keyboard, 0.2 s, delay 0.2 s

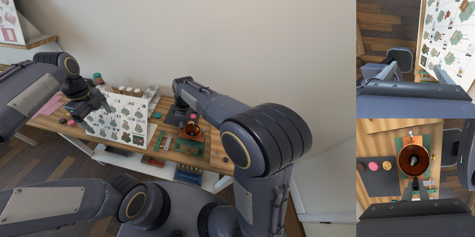R 20 484 375, 0 100 0, -25 0 -97, 17. L -321 377 312, 0 100 -1, 25 1 97, 100. Base. Camera 657, 0 76 65, 100 0 0

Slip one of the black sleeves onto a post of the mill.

R> f9 x17
